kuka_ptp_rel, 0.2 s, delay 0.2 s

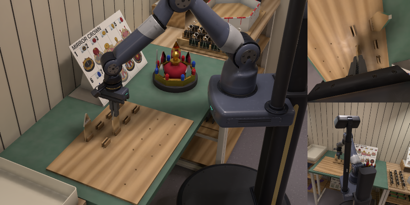R joints -13 51 76 -1 53 -48, 560 115 112, 0 -1 -100, 88 -48 0, 4. Torso joints 578. Base. Camera 455 1448 1119, -3 -81 -59, -100 4 -1

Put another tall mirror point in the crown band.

PTP_REL {A1 1.46, A2 -4.22, A3 2.81, A4 0.11, A5 1.55, A6 0.50}
GRIP(0.1)
